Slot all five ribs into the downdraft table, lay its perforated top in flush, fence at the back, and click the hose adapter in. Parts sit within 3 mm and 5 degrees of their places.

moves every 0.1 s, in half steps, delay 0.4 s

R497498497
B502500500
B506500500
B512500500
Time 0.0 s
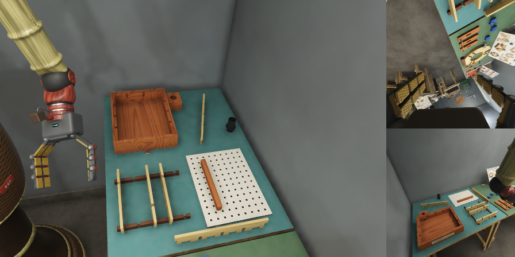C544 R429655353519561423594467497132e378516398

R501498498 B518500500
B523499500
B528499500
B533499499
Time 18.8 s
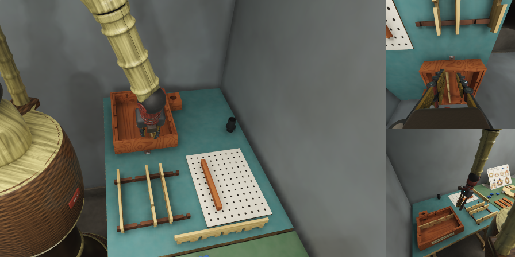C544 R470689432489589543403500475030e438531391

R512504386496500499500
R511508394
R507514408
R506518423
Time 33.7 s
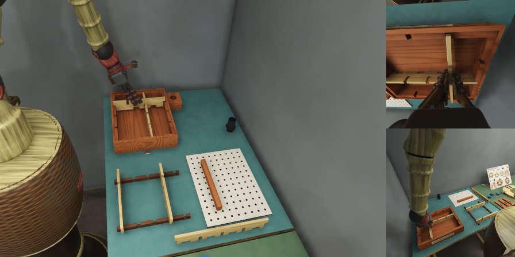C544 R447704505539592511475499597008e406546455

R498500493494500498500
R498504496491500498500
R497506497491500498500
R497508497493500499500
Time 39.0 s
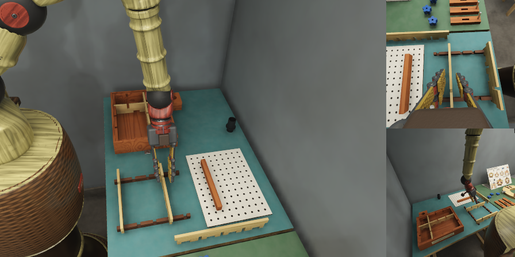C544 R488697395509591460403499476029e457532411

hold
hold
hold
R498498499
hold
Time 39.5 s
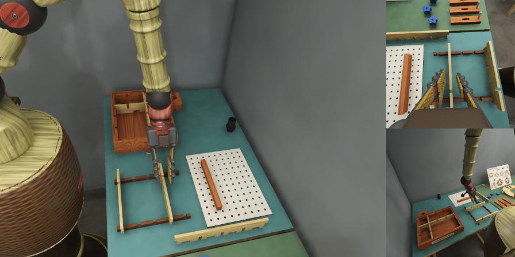C544 R488697395509591460403499476029e457533411

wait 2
R498524496
R500550497501498498500
R497558497
R500546500501500498486
R497532497
R497522497
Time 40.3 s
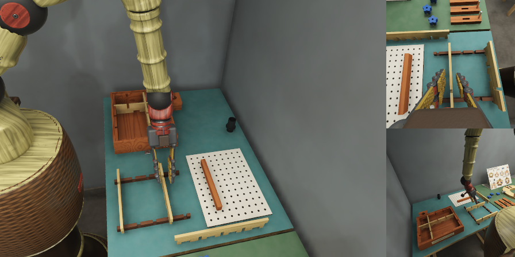C544 R488700395509591460403499476029e460537412

R497510497
hold
hold
R498498499500498500484
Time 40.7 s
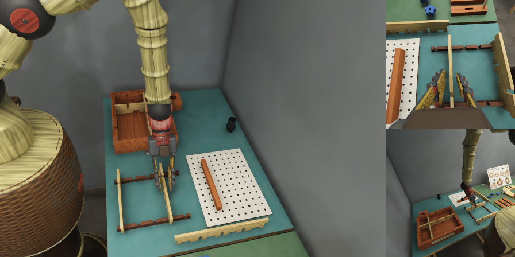C544 R488710395510591460403500476028e464544414

hold
hold
hold
hold
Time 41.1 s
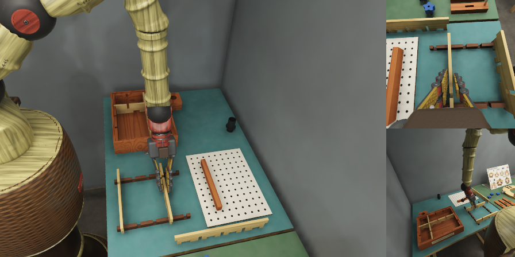C544 R488711395510591460403500476014e464545414

hold
hold
hold
R498482496
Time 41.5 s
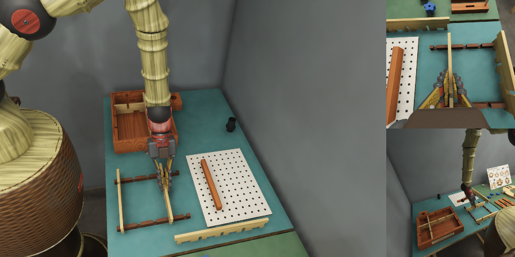C544 R488711395510591460403500475009e464545414

R498464496
R497444497
R496430499
R490414512500498500500
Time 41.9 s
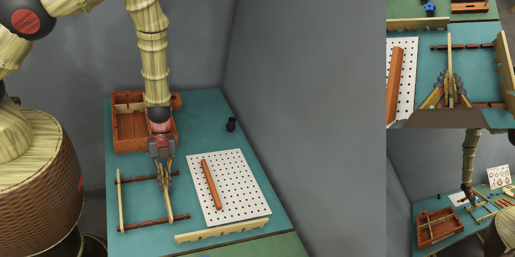C544 R488711395510591460403500475008e464544414

R486408530499492502500
R475426560496480502500
R466452583496466502500
R459474598496456502500
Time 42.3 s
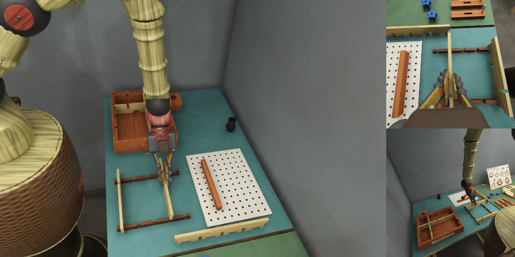C544 R488697396511591461403501474008e456532411

R457486601497452503500
R459492598497450503500
R462496595497448503500
R462496592496448502500
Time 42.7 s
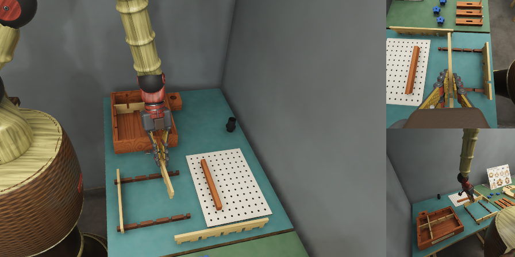C544 R482686409517591461409500458008e442523420

R463496591496448502500
R463496591497448500500
R463498591497448500500
R463498591497448500500
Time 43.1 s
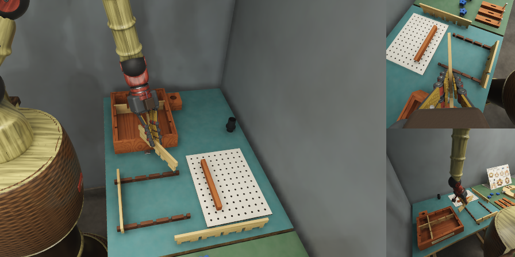C544 R473685431530590468433496426008e432522432

R462496592497446500500
R462496595498448499500
R461498597498448499500
R462502595498452499500
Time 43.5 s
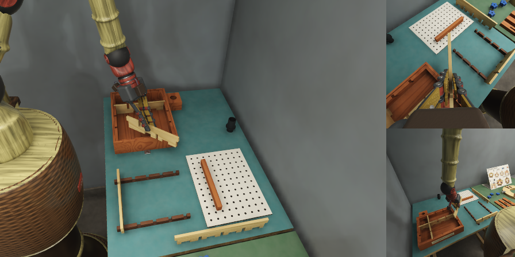C544 R466685450541589478464493407008e421523440

R464506589498456499500
R467510579498464499500
R473516566498472499500
R481522546500480500500
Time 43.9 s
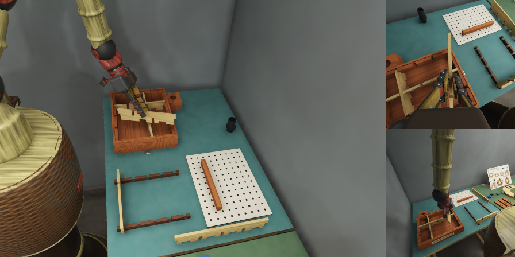C544 R458685468546588490496491400008e412524447

R486524530501486498500
R492520514503492500500
R495512503
R498504499
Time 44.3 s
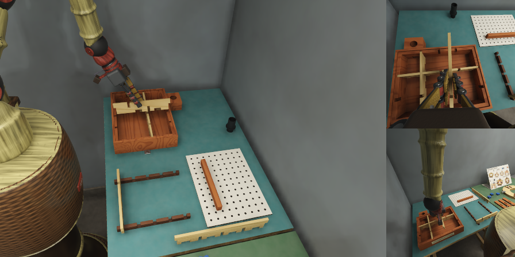C544 R452688483549587500519489402008e408528453

hold
hold
hold
hold
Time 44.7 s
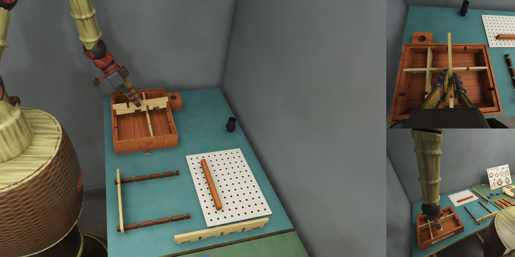C544 R451692486549587503524490403008e407531456

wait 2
R498500496
R498504496
R498508496498500499500
R500508497
R498510496
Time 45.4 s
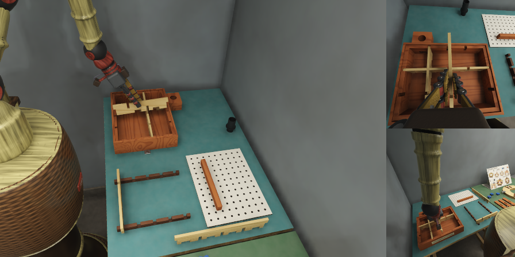C544 R451693486549587503524490403008e408532456

R498508496
R495506496
R493502497
R488500496
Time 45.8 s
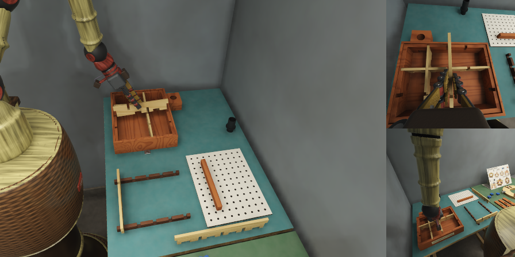C544 R451695486549587502524489403008e408534458

R493500497500498503500
R495504496498498509500
R498508496498500512500
R498510496498500509500
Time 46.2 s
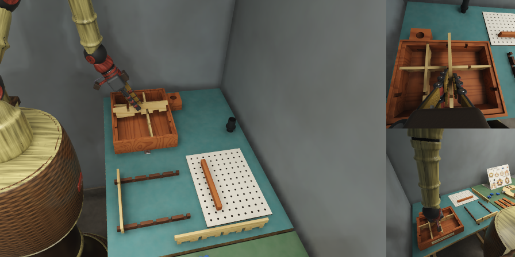C544 R450696486549587502524489403008e408535458

R497510495499500507500
R497510497
R497510497
R498510496499502502500
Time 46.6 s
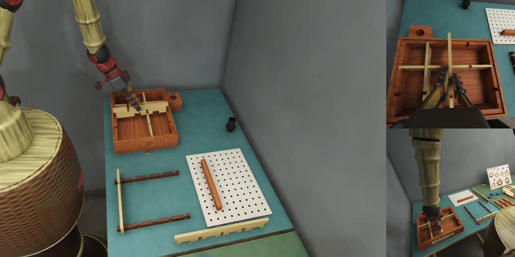C544 R451698486544590501525489404008e410535458

R498510496
R498510496
R498510496
R497508497
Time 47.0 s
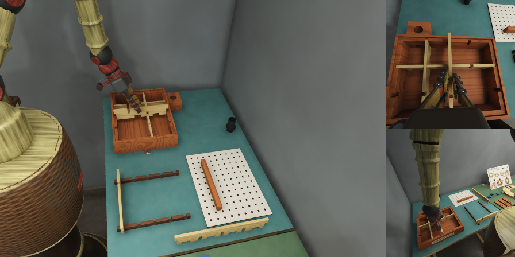C544 R451701487543590501525489404008e412537459

R496504502
R495502506
R495502506506500502500
R497500500515500504500e515500494
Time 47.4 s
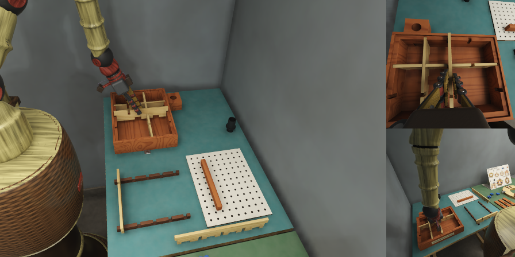C544 R451703487542591500525489404008e412539460

R500500497522498505500
R501502496525498504500
R499504494520500503500
R499502492510500503500
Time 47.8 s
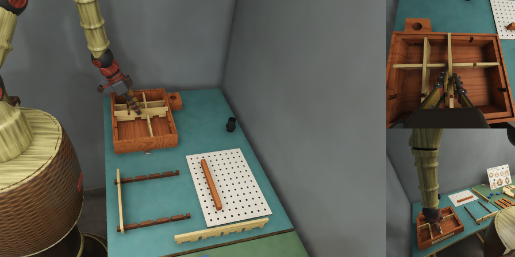C544 R451704487541591504524493403008e413539460

R499502489
R500500490497500500500
R498500493494500498500
R497502495490500497500
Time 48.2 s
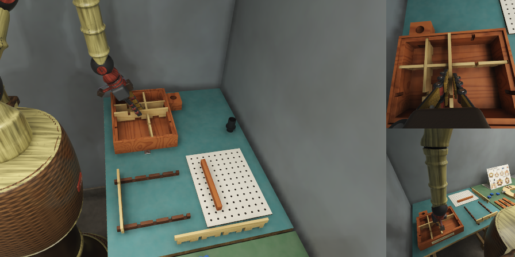C544 R451705486538591516525506403008e416540455

R497506495490500497500
R497510497
R498510496
R498508496
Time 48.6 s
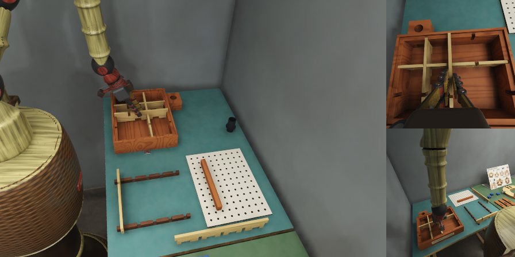C544 R451706486539591512525502403008e416540457

R497508495
R495508496
R498506496
hold
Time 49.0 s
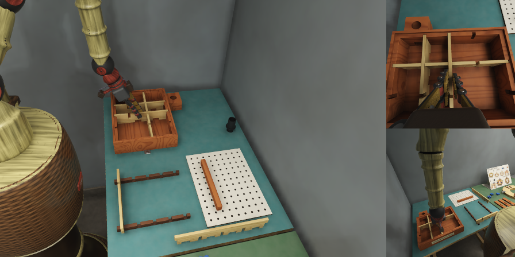C544 R451708486540591510525500403008e416542459

hold
R498502496500500500521
R498500496
hold
